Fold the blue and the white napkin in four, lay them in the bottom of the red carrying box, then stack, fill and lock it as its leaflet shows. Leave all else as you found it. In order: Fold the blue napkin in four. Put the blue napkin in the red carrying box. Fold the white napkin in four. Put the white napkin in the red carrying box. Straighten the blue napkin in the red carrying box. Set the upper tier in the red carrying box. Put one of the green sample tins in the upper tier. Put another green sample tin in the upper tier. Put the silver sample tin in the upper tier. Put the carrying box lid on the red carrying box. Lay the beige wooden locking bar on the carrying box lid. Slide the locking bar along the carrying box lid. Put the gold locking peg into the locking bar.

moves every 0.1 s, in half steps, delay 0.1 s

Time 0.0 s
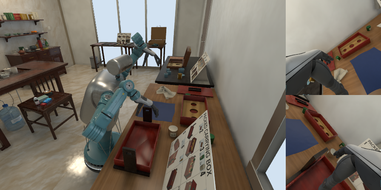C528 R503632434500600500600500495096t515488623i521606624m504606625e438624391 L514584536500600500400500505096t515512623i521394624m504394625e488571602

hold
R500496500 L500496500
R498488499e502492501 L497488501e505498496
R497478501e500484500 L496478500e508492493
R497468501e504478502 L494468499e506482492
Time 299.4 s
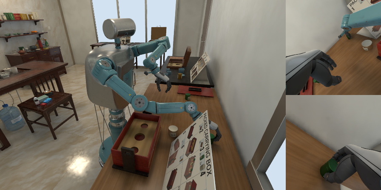C528 R595658411515598491585482450039t515518624i521573625m504572625e494609430 L534617487500600501404500529032t515476624i521430625m504429626e541548557

Rt501510499i500494499
Rt501510499i500492499m500496499
hold
Rt501510498
hold
R500488500
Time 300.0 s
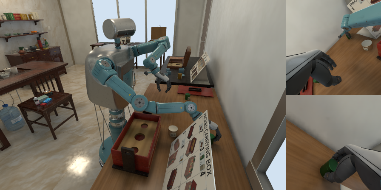C528 R595657411515598491585482450038t515519624i522572626m504572625e494609429 L534617487500600501404500529032t515476624i521430625m504429626e541548557

R498464499
R488434498500498500500
R469414499502496501500e471496451
R454404498502494501500
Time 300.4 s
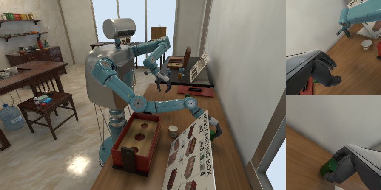C528 R593648411516598491585482450038t515519624i522572626m504571625e492609427 L534617487500600500404500529032t515476624i521430625m504429626e541548557

R446400499500494500500
R442400499500494500500
R440404498500494500500
R433410494502494501500
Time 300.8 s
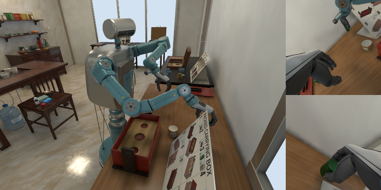C528 R582627411517598492587482454038t515519624i522572626m504571625e485608416 L534617487500600500404500529032t515476624i521430625m504429626e541548557

R423418492501494503500t502511498i499492498
R412432488501494503500
R403446483500494500500e433486447
R396464479500494500500
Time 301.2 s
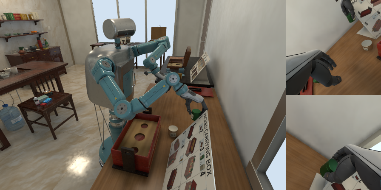C528 R565611409517598493589482458038t516518624i521572625m504571625e476605406 L534617487500600500404500529032t515476624i521430625m504429626e541548557

R390480477501494503500
R390494474501494503500
R388498473502494501500
R390500474502494501500
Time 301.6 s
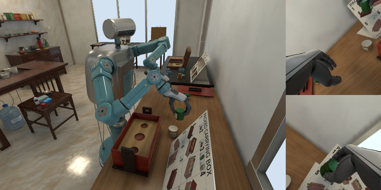C528 R542608404517598493591482462038t516518624i521572625m504571625e456603396 L534617487500600500404499529032t515476624i521430625m504429626e541548557

R396502475502494501500e376478483
R400506475502494501500e396524513
R398514471501494503500e410558539
R395524463501494503500e414570557
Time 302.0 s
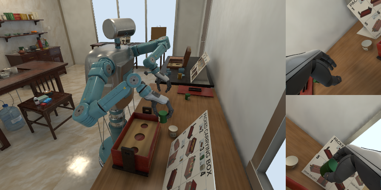C528 R520608399518598495592482466038t516518624i521572625m504571625e431602393 L534617487500600500404499529032t515476624i521430625m504429626e541548557

R398534458499494502500
R401546455499496502500
R407556454499496502500
R416566454499496502500
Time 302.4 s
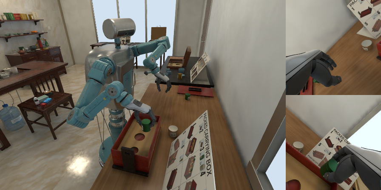C528 R500616391518598495594482470038t516518624i521572625m504571625e414616407 L534617487500600500404500529032t515476624i521430625m504429626e541548557

R427574458500496500500
R445574467500496500500
R471566483
R489548494
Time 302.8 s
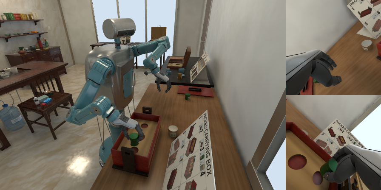C528 R486631383518598496595482474038t516518624i521572625m504571625e403623422 L534617487500600500404500529032t515476624i521430625m504429626e541548557

R498526499
hold
hold
Rt500511499i499493499
hold
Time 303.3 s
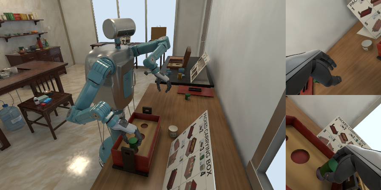C528 R486636383518598496595482474038t516518624i521572625m504571625e401625426 L534617487500600501404500529032t515476624i521430625m504429626e541548557

R502510501501500503500
R502522501
R502528501
R501526503
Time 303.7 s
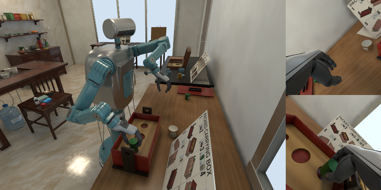C528 R486638383516599496595483474038t515519625i521572626m504571625e401625426 L534617487500600501404500529032t515476624i521430625m504429626e541548557

R499522502
R498520499
R500514500
hold
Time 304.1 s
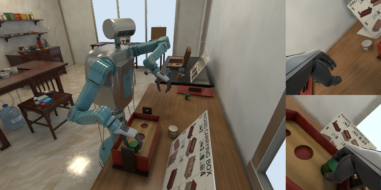C528 R486643383516599496595483474038t515519625i521572626m504571625e401626429 L534617487500600501404500529032t515476624i521430625m504429626e541548557

hold
Rt500510499i500493499m500498500 L506492519
Rt500504500i500497500m500499500 L511484540
R500500500t500499500i500501500m500500499 L517474563
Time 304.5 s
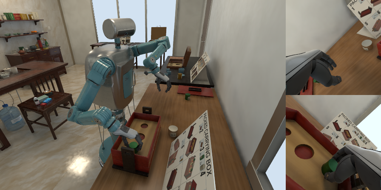C528 R486644383516599496595483474038t515519625i521572626m504571625e401626429 L534616488500600501404500529032t515476624i521430625m504429626e541548559

R500498500t500499500m500501500 L522468579
R500480500t500498500i500502500m500502500 L524464587e498474603
R500456500t500498500i500502500m500503500 L524464589
R501432498t500496500i500505500m500505500 L524464587
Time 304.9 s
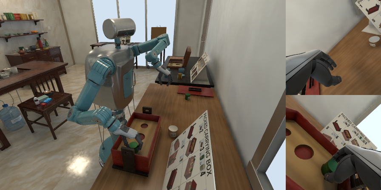C528 R486642383516599496595483474041t515517625i521574626m504573625e401626428 L538610504500600500404500529032t515476624i521430625m504429626e542544577

R501420498t500492500i500510500m500510500 L523466582
R502428501t500494499 L519472564
R500448500502500501500 L511480544
R500474500t501500500 L507492522
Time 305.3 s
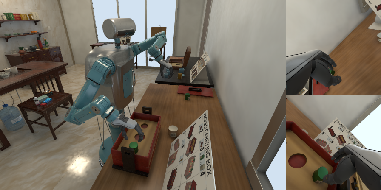C528 R486627383516599496595483474057t515510625i521583626m504582625e402621420 L543603520500600500404500529032t515476624i521430625m504429626e538542597

R500490500 L503498506
hold
hold
hold
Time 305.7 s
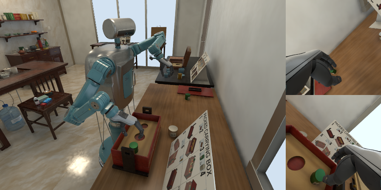C528 R486624383516599497595484473059t515510625i521584626m504584625e403620418 L543602523500600500404500529032t515476624i521430625m504429626e537543601

B500503500
B500512500
B500525500
B500539500
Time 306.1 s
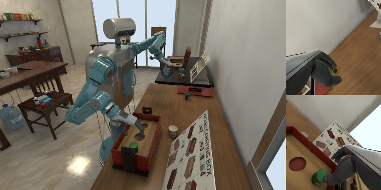C528 R487624386516599497595484473059t515510625i521584626m504584625e403620420 L544602526500600501404500529032t515476624i521430625m504429626e538542603

B500549500
B501556500
R500500500 B501560500
B501561499
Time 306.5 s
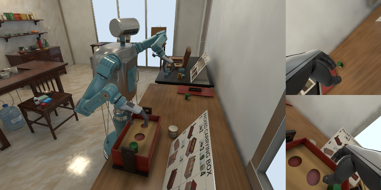C528 R493624408516599497595484473059t515510625i521584626m504584625e409620439 L551602548500600501404500529032t515476624i521430625m504429626e543542622

B500559499
B500553500
B500544500
B501533500
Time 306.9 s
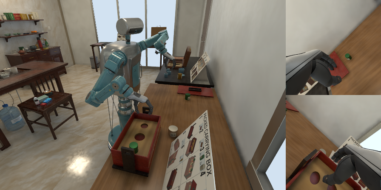C528 R500624433516599496595484473059t515510625i521584626m504584625e416620465 L558602572500600500404500529032t515476624i521430625m504429626e550542647

B501521500
hold
hold
hold
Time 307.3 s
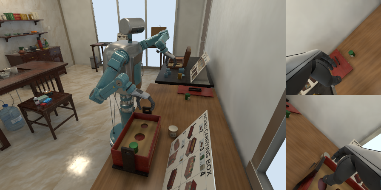C528 R502624440516599496595484473059t515510625i521584626m504584625e419620475 L560602580500600500404500529032t515476624i521430625m504429626e553543657

hold
hold
hold
hold
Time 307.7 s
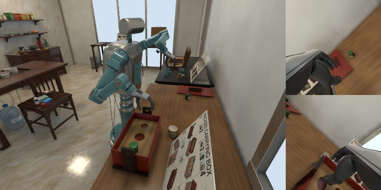C528 R502624439516599497595484473059t515510625i521584626m504584625e419620474 L560602579500600500404500529032t515476624i521430625m504429626e553542657

R508478497t500497500i500503500m500503500
R521456499t500492500i500507500m500508500
R544448516501498503500
R565452536502498505500
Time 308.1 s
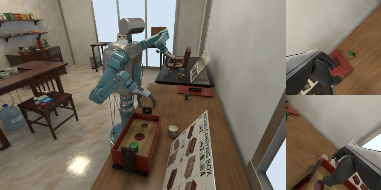C528 R505618439516599497595484473068t515505625i521589626m504589625e421618470 L560602579500600501404500529032t515476624i521430625m504429626e553542657

R579466552500498504500
R584482564501498503500
R585494571502498501500
R580498571502498501500
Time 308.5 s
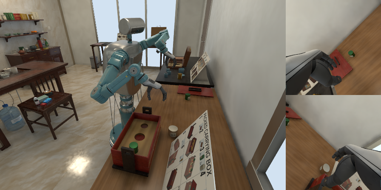C528 R521612451512599497596487475074t515502625i521591626m504591625e430608457 L560602579500600501404500529032t515476624i521430625m504429626e553542657

R570500561
R557500550502498501500e542424459
R551500545502498501500
R549500541
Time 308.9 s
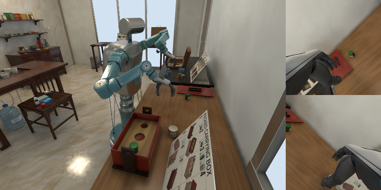C528 R535612463510599498596489476074t515502625i521591626m504591625e441593447 L560602579500600501404500529032t515476624i521430625m504429626e553542657

R549502541e569510498
R550500542502498501500
R555500547
R567500557501498503500
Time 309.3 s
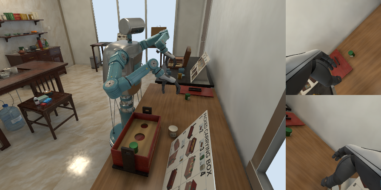C528 R545612472510600498597490476074t515502625i521591626m504591625e455593445 L560602579500600501404500529032t515476624i521430625m504429626e553543657

R579500568501498503500
R584498573499498502500
R584500573499498502500
R581502574501498503500
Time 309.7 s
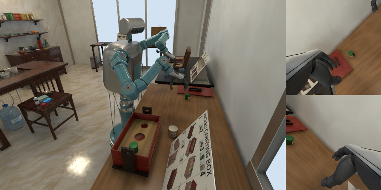C528 R561612486507600499597492477074t515502625i521591626m504591625e479602454 L560602579500600501404500529032t515476624i521430625m504429626e553542657

R578508575501498503500
R575518577501498503500
R569530579
R562540580502498501500
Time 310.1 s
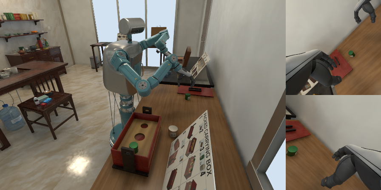C528 R578615502504600499598495478074t515502625i521591626m504591625e499603467 L560602579500600501404500529032t515476624i521430625m504429626e553542657

R553550580501498503500
R545560578501498503500
R539566577
R533570576502498501500
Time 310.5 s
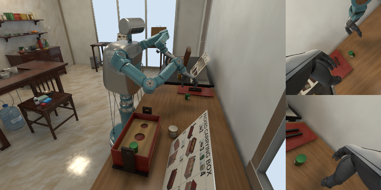C528 R589626519502600500598498480074t515502625i521591626m504591625e509606481 L560602579500600501404500529032t515476624i521430625m504429626e553542657

R531572575501498503500e518514557
R530574572501498503500
R526568563
R516558542500498500500
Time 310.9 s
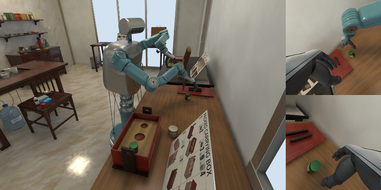C528 R595641534500600500598500481074t515502625i521591626m504591625e514609494 L560602579500600501404500529032t515476624i521430625m504429626e553542657

R508542520
R503522506
hold
hold
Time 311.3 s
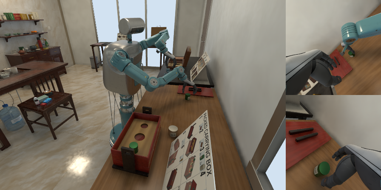C528 R597648538500600500598500482074t515502625i521591626m504591625e514611500 L560602579500600501404500529032t515476624i521430625m504429626e553542657

hold
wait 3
R499500497
hold
hold
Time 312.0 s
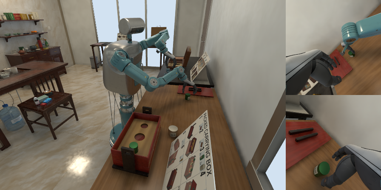C528 R597648538500600500598500482074t515502625i521591626m504591625e514611500 L560602579500600501404500529032t515476624i521430625m504429626e553542657

hold
R499518511
R499536520502500501500
R499546515
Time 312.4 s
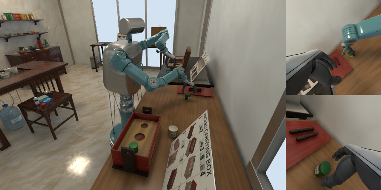C528 R597650539500600500598500482074t515502625i521591626m504591625e514611500 L560602579500600501404500529032t515476624i521430625m504429626e553542657

R499544506
R499528502
R500510500
hold
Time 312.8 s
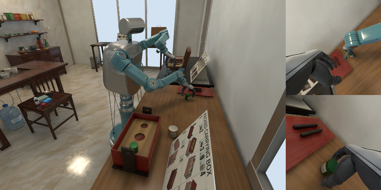C528 R596658541500600500598500482074t515502625i521591626m504591625e512614503 L560602579500600501404500529032t515476624i521430625m504429626e553542657

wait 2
Rt500504500i500497500m500495500
hold
Rt500504500m500495500
Rt500504500i500497500m500495500
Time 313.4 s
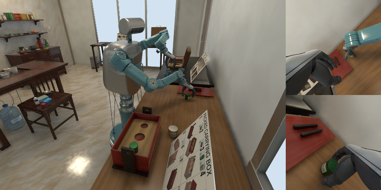C528 R596658541500600501598500482067t515505625i521588626m504587625e512614503 L560602579500600501404500529032t515476624i521430625m504429626e553542657

Rt500504500m500495500
Rt500504500i500497500m500495500
Rt500504500i500497500m500495500
Rt500504500i500497500m500495500
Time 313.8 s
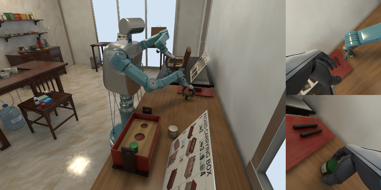C528 R596658541500600501598500482058t516510625i521585626m504581625e512614503 L560602579500600501404500529032t515476624i521430625m504429626e553542657

Rt499504500i500497500m500495500
Rt499504500i500496500m500495500
Rt500504500i500496500m500495500
Rt500504500i500495500m500495500
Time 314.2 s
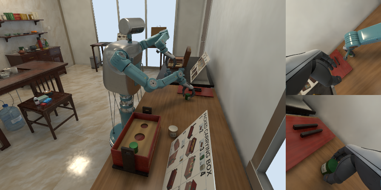C528 R596658541500600500598500482048t515514625i521581626m504575625e512614503 L560602579500600501404500529032t515476624i521430625m504429626e553542657

Rt500504500i500495500m500495500
Rt500504500i500494500m500495500
Rt500499500i500494500m501500500
Rt500499500i500493500m500501500
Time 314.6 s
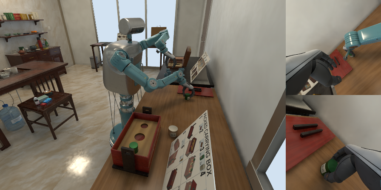C528 R596658541500600501598500482040t515517625i521574626m504570626e512614503 L560602579500600501404500529032t515476624i521430625m504429626e553542657

Ri500493500
Rt500505499i500498499m500498499
Rt501510499i500497499m500497499
Rt501514498i500495498m500496499
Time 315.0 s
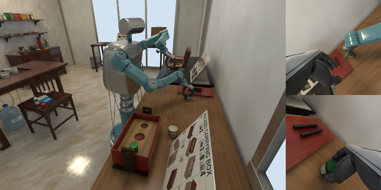C528 R596658541500600500598500482039t515516624i521571626m504570625e512614503 L560602579500600501404500529032t515476624i521430625m504429626e553542657

Ri500493498
Ri500492498m500496499
hold
hold
R498476499
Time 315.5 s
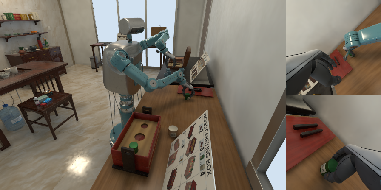C528 R596658541500600500598500482037t515518624i521571625m504570625e512614503 L560602579500600501404500529032t515476624i521430625m504429626e553542657

R495450493
R479432475e501486460
R461426457
R451426443500502500500
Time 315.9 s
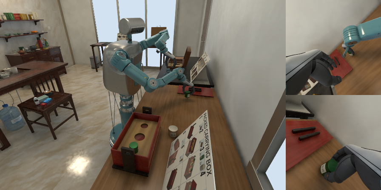C528 R595649539500600501598500482037t515518624i521571625m504570625e513613499 L560602579500600500404500529032t515476624i521430625m504429626e553543657

R445426437
R443428436499502502500
R443430436
R444432435499502502500
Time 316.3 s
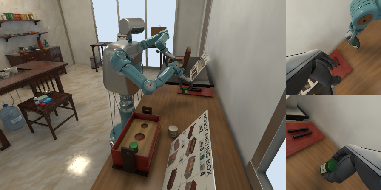C528 R584633526501600500598499481037t515518624i521571625m504570625e508611485 L560602579500600500404500529032t515476624i521430625m504429626e553543657

R440434433
R438440429499502502500e465476437
R435450426
R432460422501502503500
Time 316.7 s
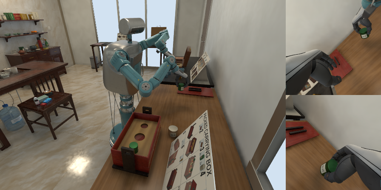C528 R571620512501600500598499479037t515518624i521571625m504570625e501607472 L560602579500600500404500529032t515476624i521430625m504429626e553543657

R429470420501502503500
R427480419
R426490416499502502500
R426496416
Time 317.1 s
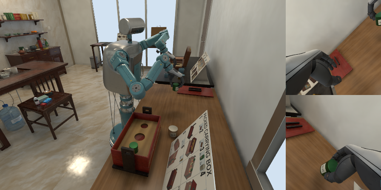C528 R557613496500600500598500478037t515518624i521571625m504570625e487604459 L560602579500600500404500529032t515476624i521430625m504429626e553543657

R426498416500502500500
R426500416500502500500
R427502419
R436500428499502502500e382440475
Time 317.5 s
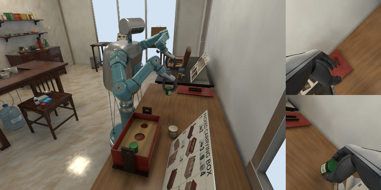C528 R541612478501600500597500477037t515518624i521571625m504570625e463599448 L560602579500600500404500529032t515476624i521430625m504429626e553543657

R446498438e411476497
R448498439e436530519
R438500429502502501500e441562535
R428500417500504500500
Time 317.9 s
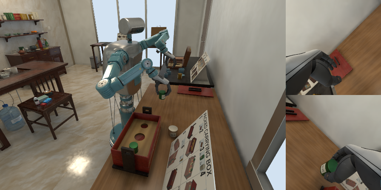C528 R529612464500600500597500477037t515518624i521571625m504570625e443594447 L560602579500600500404500529032t515476624i521430625m504429626e553542657

R425500414
R424502416
R424506416498504504500
R427516419
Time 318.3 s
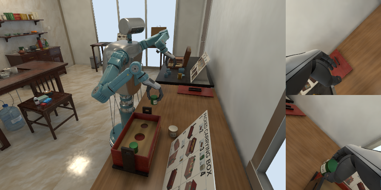C528 R514612447501600501597499475037t515518624i521571625m504570625e432607455 L560602579500600500404500529032t515476624i521430625m504429626e553542657

R433534425
R446556440
R470580466500502500500
R492590489
